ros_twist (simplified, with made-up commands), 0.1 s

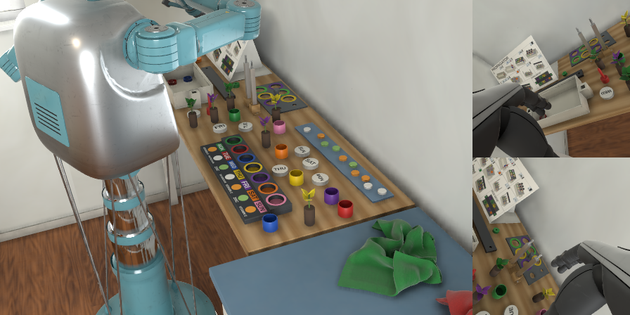R 466 79 334, 0 0 -100, 100 0 0, 96, tips 15 -12 123, 21 106 124, 4 106 125. L 311 388 276, 0 0 -100, -100 0 0, 96, tips 15 12 123, 21 -106 124, 4 -106 125. Base. Camera -687 -1311 983, 56 64 -52, 72 -69 -8

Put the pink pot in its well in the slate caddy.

right_twist: {linear: {x: 0.082, y: -0.119, z: -0.021}, angular: {x: 0.00, y: 0.00, z: 0.00}}
right_gripper: {position: 0.094}
right_thumb: {thumb_x: 0.000, thumb_y: 0.060, thumb_z: 0.000}
right_index: {index_x: 0.000, index_y: -0.060, index_z: 0.000}
right_middle: {middle_x: 0.000, middle_y: -0.050, middle_z: 0.000}
left_twist: {linear: {x: 0.000, y: 0.000, z: 0.000}, angular: {x: 0.00, y: 0.00, z: 0.00}}
left_gripper: {position: 0.096}
left_thumb: {thumb_x: 0.000, thumb_y: 0.000, thumb_z: 0.000}
left_index: {index_x: 0.000, index_y: 0.000, index_z: 0.000}
left_middle: {middle_x: 0.000, middle_y: 0.000, middle_z: 0.000}
cmd_vel: {linear: {x: 0.000, y: 0.000}, angular: {z: 0.00}}
